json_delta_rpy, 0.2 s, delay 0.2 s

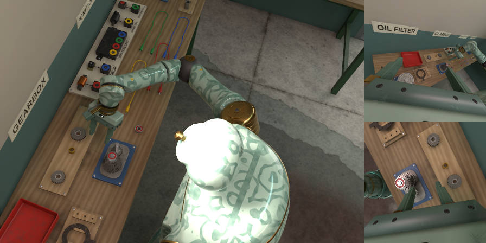R 472 -123 125, 4 36 -93, 99 -11 0, 51. L 295 354 372, 73 -49 -47, -43 -87 24, 110. Base. Camera 94 458 1378, 10 -52 -85, -91 -40 14

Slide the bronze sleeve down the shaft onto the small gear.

{"right": {"position": {"x": 27.9, "y": 13.4, "z": -21.7}, "rotation": {"roll": -0.1, "pitch": -0.3, "yaw": -9.0}, "grip": 0.44}}
